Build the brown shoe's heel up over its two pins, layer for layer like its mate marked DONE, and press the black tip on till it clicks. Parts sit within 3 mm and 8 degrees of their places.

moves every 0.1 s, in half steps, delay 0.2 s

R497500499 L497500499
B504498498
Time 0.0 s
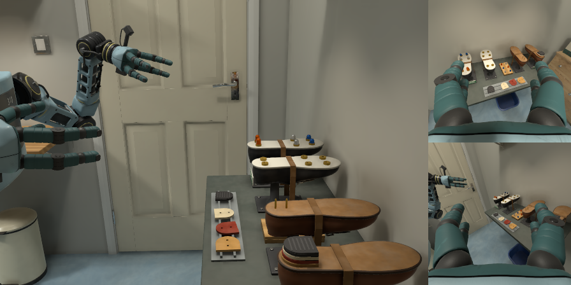C518 R444537380557507582580517442112t519434631i519566631m481566631r481434631e381602348 L459533515589531467467496406112t519566631i519434631m481434631r481566631e381581561

B514495493
R502500499 B528489486
L510502497 B540484480
B549480476
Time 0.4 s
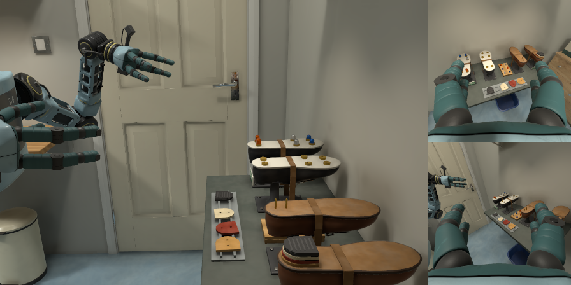C518 R446537378558507581579516441112t519434631i519566631m481566631r481434631e382602347 L462533513589531466465496406112t519566631i519434631m481434631r481566631e384581560

B554478473
L499498498 B554478473
B549480475
B541483480
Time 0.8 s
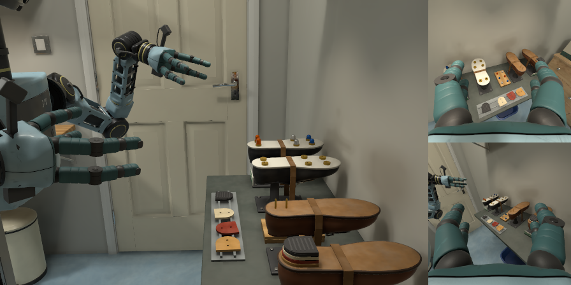C518 R464538365564507576575517436112t519434631i519566631m481566631r481434631e396601340 L491533499586532459459495409112t519566631i519434631m481434631r481566631e412581552

B530488485
B516494492
hold
hold
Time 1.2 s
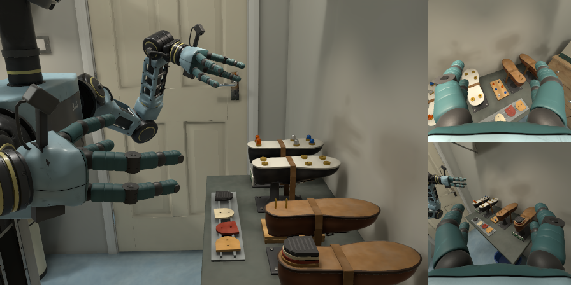C518 R477538354568507573571517432112t519434631i519566631m481566631r481434631e408602333 L510533487583532455454496411112t519566631i519434631m481434631r481566631e437581544

hold
hold
hold
hold
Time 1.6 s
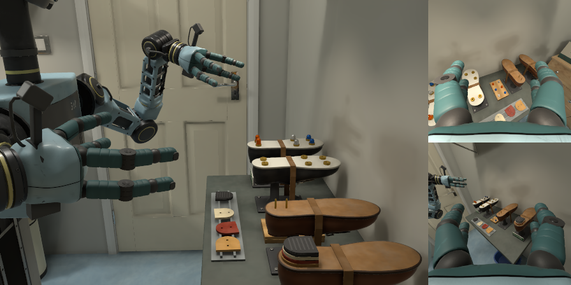C518 R475537355568507573571516432112t519434631i519566631m481566631r481434631e409602333 L508533488584531455454496411112t519566631i519434631m481434631r481566631e438581543

hold
hold
hold
hold
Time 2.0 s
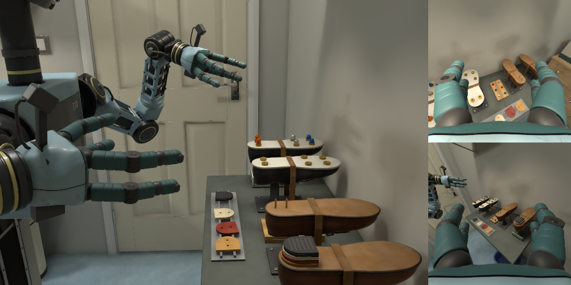C518 R476537355568507573571517432112t519434631i519566631m481566631r481434631e409601332 L510533487583531455454495411112t519566631i519434631m481434631r481566631e439581543

hold
L498500496
L499506489503504501500
L501514472507510505500e517496493
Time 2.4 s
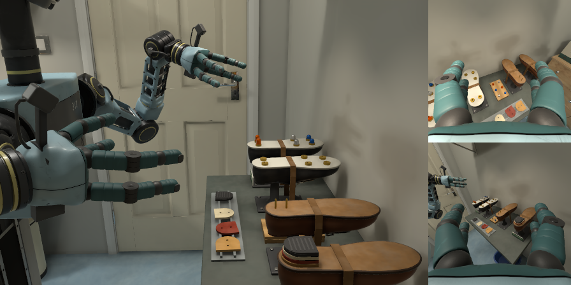C518 R476538355568507573571517432112t519434631i519566631m481566631r481434631e409601332 L510533487583532455454495411112t519566631i519434631m481434631r481566631e439581543

L505528450515518508500e530494489
L509542426522528511500e544490481
L506556404530536514500e554484478
L500568387538542516500e563478474
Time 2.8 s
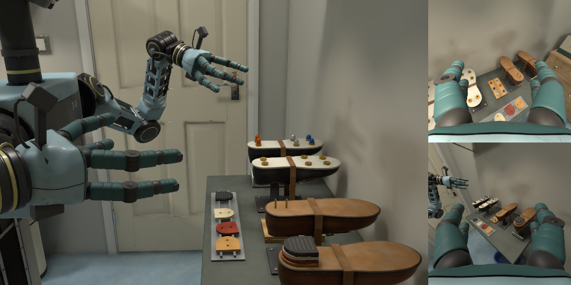C518 R476537355568507573571517432112t519434631i519566631m481566631r481434631e409601333 L510536482580536452449499414112t519566631i519434631m481434631r481566631e441580542

L490582377547548516500e568470471
L480592375555552514500e571462467
L473604383561554513500e570454466
L465610399567554512500e567448465
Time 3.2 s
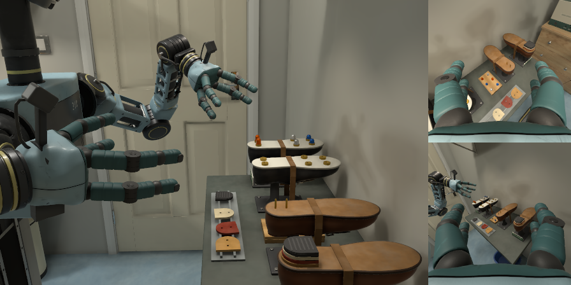C518 R476537355568507573571517432112t519434631i519566631m481566631r481434631e409601333 L511548463563554445430510430112t519566631i519434631m481434631r481566631e450577538

L463614420572550512500e562444468
L464612444571546510500e555440467
L468606469567540508500e544442472
L475594491562534506500e535448477
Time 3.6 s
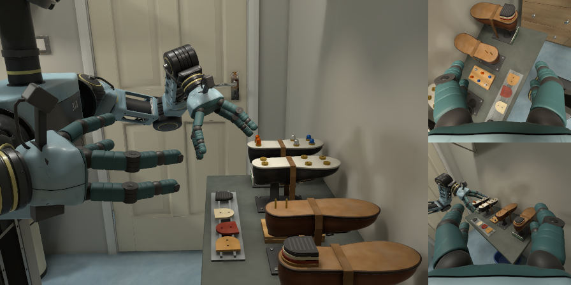C518 R476537355568507573571517432112t519434631i519566631m481566631r481434631e409602332 L505567447543578454412526460112t519566631i519434631m481434631r481566631e462569533

L482578505552526504500e527454479
L488558511543520505500e521464484
L492538511529512503500e514474488
hold
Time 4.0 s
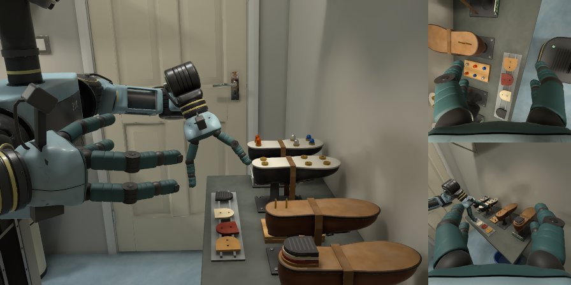C518 R476538355568507573571517432112t519434631i519566631m481566631r481434631e409602333 L501583445534591477406532488112t519566631i519434631m481434631r481566631e468561529

hold
hold
hold
hold
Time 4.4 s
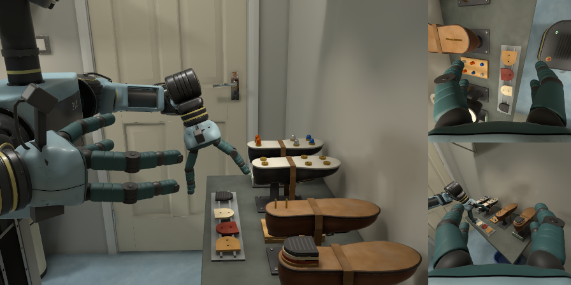C518 R476538355568507573571517432112t519434631i519566631m481566631r481434631e409601333 L501586446532593484405532494112t519566631i519434631m481434631r481566631e470557527

hold
L496498502
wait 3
L497522499t500490500i500510500m500510500r500490500
L495548496501502502500t500488500i500512500m500512500r500488500
L497570495t500489500i500511500m500511500r500489500
L503580496502500504500t500489500i500511500m500511500r500489500
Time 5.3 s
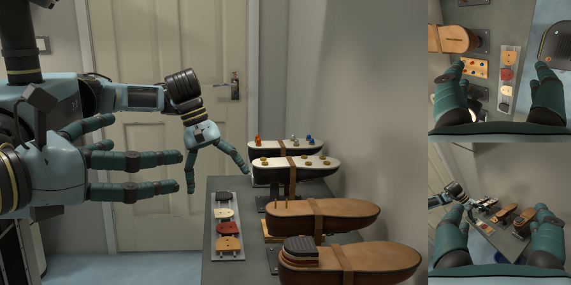C518 R476537355568507573571517432112t519434631i519566631m481566631r481434631e409601333 L501587446532593484405532494112t519564631i519436631m481436631r481564631e470557527

L506582499t500489500i500511500m500511500r500489500
L509584500502500504500t500490500i500511500m500511500r500489500
L511584499503500505500t500490500i500516500m500516500r500484500
L513580500505500509500t500497500i500503500m500503500r500497500
